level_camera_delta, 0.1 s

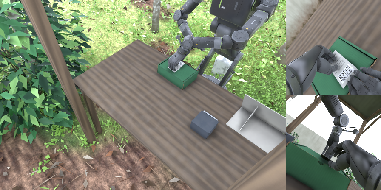R 285 987 1166, -50 45 -74, -25 -89 -38, 23, tips 15 28 124, 21 66 125, 4 65 125, -13 66 121, -28 68 109. L 226 999 1099, 20 96 18, 90 -26 36, 16, tips 15 -32 125, 21 -63 126, 4 -62 125, -13 -62 122, -27 -64 109. Base. Camera 1898, -1 77 64, 100 1 0

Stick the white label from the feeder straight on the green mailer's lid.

R500500500500500500501t500501499i500500500m500499500r500500500l500500500 L507517500501500497511t500500500i500492502m500488505r500500500l500499500 B500500500
